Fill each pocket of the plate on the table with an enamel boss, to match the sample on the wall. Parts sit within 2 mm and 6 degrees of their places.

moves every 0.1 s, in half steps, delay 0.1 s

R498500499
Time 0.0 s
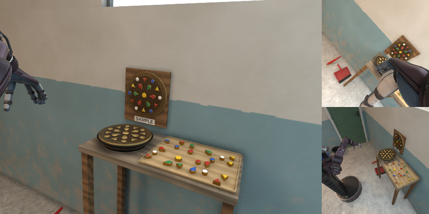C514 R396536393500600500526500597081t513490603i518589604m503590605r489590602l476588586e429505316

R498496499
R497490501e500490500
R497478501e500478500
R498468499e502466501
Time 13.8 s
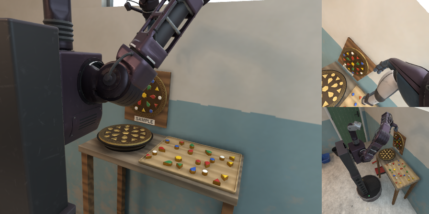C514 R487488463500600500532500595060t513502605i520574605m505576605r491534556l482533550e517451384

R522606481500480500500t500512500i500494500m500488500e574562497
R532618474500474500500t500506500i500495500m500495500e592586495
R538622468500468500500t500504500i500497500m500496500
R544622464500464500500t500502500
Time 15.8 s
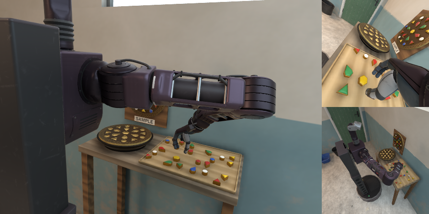C514 R524585433500600500436500577036t513515604i520564605m505564605r492534556l482533550e550513357

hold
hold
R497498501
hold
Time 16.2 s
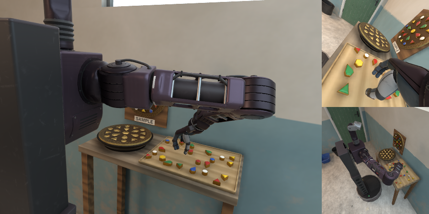C514 R524585433500600500436500577036t513515604i520564605m505564605r492534556l482533550e550514358

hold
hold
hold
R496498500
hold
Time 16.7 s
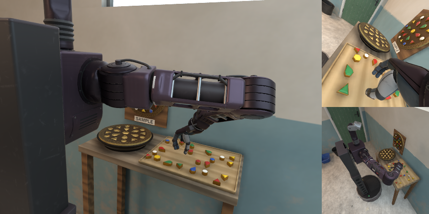C514 R524585433500600500436500577036t513515604i520564605m505564605r492534556l482533550e550513358

hold
hold
R483492500500506500500
R465488497500512500500
R442492495500520500500
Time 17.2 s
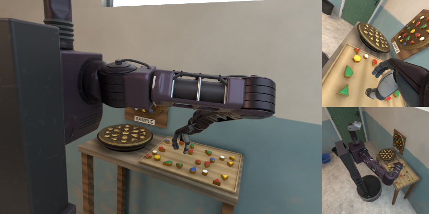C514 R522584433500600500439500579036t513515604i520564605m505564605r492534556l482533550e550513357

R425502494500526500500
R416510495500530500500
R420518497500530500500
R439520498502524501500
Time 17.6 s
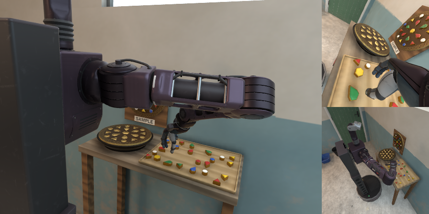C514 R507585432500600499454501589036t513515604i520564605m505564605r492534556l482533550e550514362

R461520500502514501500e499526519
R483518500
R494514500500502500500
R497508501
